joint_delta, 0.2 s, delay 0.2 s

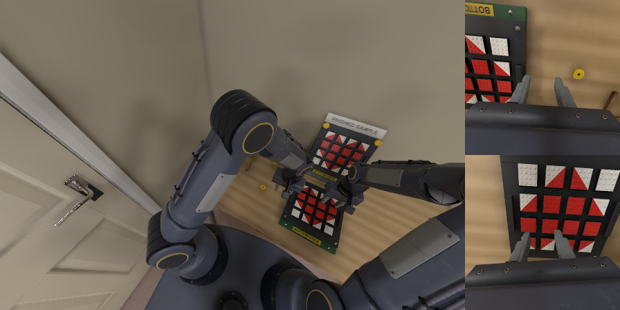R joints -8 32 -18 113 -19 36 8, 418 -257 894, 0 -1 -100, 0 100 -1, 42. L joints -47 52 -12 99 -10 40 37, 398 -65 896, 3 -2 -100, 15 99 -1, 42. Torso joints 541. Base. Camera 42 25 1546, 56 22 -80, 37 -93 0

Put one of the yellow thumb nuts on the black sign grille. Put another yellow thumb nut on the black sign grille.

R433582556393502565496500 L577379464663458437421500 B500500500
